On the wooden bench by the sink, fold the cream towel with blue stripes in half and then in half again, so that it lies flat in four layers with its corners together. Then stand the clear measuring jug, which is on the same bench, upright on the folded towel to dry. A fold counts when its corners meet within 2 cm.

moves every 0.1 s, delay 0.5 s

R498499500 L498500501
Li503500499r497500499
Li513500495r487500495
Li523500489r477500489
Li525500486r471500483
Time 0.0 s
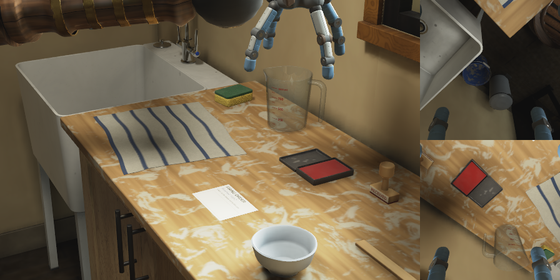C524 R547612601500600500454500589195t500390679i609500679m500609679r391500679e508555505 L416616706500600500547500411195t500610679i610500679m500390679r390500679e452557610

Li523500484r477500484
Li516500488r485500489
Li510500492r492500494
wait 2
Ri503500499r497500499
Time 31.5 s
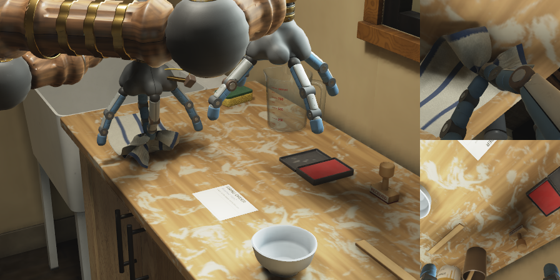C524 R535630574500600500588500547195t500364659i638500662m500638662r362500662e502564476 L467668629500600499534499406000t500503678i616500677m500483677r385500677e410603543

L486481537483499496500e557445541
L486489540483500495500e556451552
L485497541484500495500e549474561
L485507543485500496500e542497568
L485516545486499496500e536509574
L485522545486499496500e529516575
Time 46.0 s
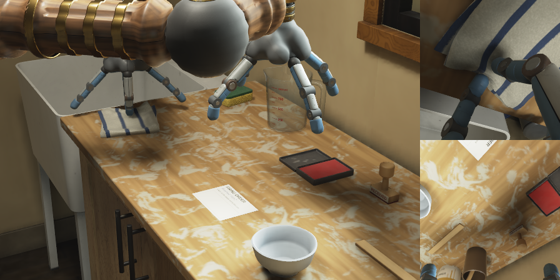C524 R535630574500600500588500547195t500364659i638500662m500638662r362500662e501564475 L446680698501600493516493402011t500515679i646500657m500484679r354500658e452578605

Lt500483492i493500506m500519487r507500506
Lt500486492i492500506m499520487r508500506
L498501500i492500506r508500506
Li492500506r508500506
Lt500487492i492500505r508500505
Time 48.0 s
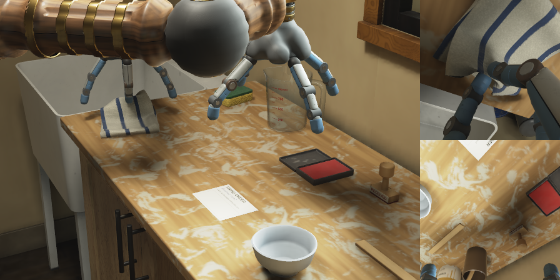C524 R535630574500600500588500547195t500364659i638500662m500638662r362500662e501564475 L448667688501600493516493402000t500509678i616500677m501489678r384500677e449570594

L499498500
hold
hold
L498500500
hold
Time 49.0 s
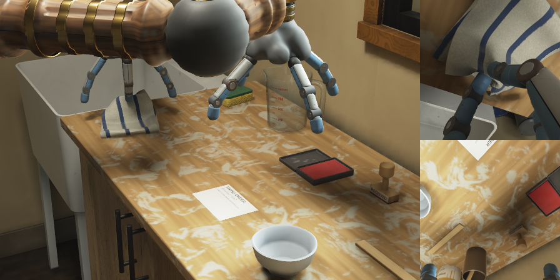C524 R535630574500600500588500547195t500364659i638500662m500638662r362500662e501564475 L448667688501600493516493402000t500509678i616500677m501489678r385500677e449569593

L503473464503500500500
L504477462502500501500
L504484461
L504489461e476492468
L504493466e479492474
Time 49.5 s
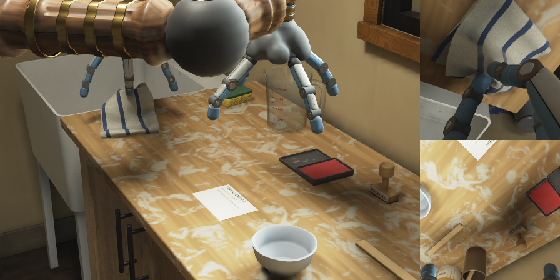C524 R535630574500600500588500547195t500364659i638500662m500638662r362500662e501564475 L450658679501600497516497401000t500509678i616500677m501489678r385500677e446565582

L502496475
L499501498497500499500
L496507522494500499500
L495513540491500499500
L495516548490500499500e541501564
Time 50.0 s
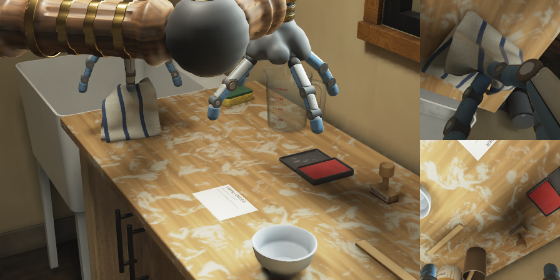C524 R535630574500600500588500547195t500364659i638500662m500638662r362500662e502564476 L454648658500600500517500401000t500509678i616500677m501489678r385500677e433558560

L494519549489500499500e539503572
L493521546488500498500e534512576
L492526542486500498500e528524575
L493531538485500498500
L495533533486500498500
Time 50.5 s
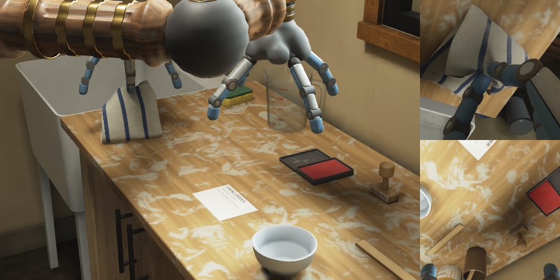C524 R535630574500600500588500547195t500364659i638500662m500638662r362500662e502564476 L453652665501600491516491402000t500509678i616500677m501489678r385500677e438557567

L495533527488499497500
L496527520491499498500
L497519513493500498500
L498510506
hold
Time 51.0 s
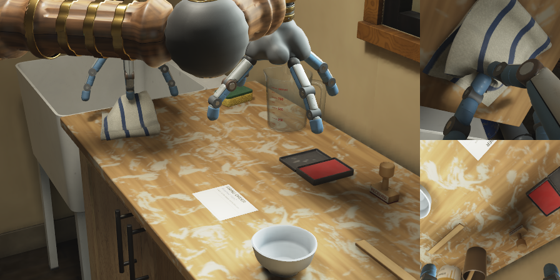C524 R535630574500600500588500547195t500364659i638500662m500638662r362500662e501564475 L449666687505594466515466407000t500509678i616500677m501489678r385500677e453565609

hold
hold
hold
hold
L498500501
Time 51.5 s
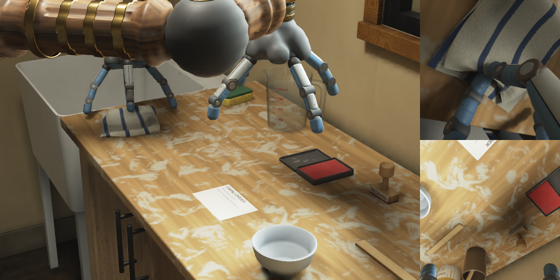C524 R535630574500600500588500547195t500364659i638500662m500638662r362500662e501564475 L448677694508588454514453413000t500509678i616500677m501489678r385500677e453574632

L498500502
hold
hold
hold
L504498497501500501500e500497498
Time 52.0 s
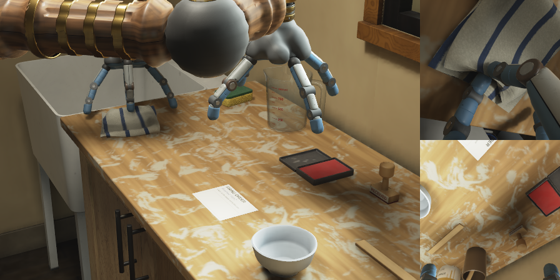C524 R535630574500600500588500547195t500364659i638500662m500638662r362500662e501564475 L448677694508589454514453413000t500509678i616500677m501489678r385500677e453574631

L509496494503500501500
L512493493505500500500
L513493492505500500500
L512493492504500501500
L509496494504500501500
L503501498
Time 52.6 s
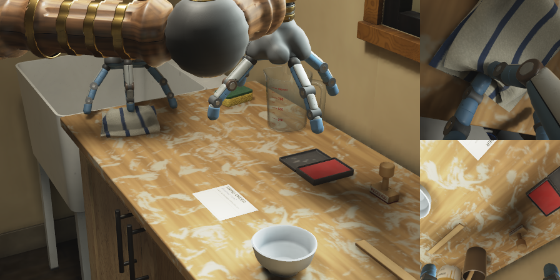C524 R535630574500600500588500547195t500364659i638500662m500638662r362500662e501564475 L449677694507589455515454412000t500509678i616500677m501489678r385500677e453574631

L496506502
L491508505
L489507505499500499500
L488504506498500499500
L487501506498500500500
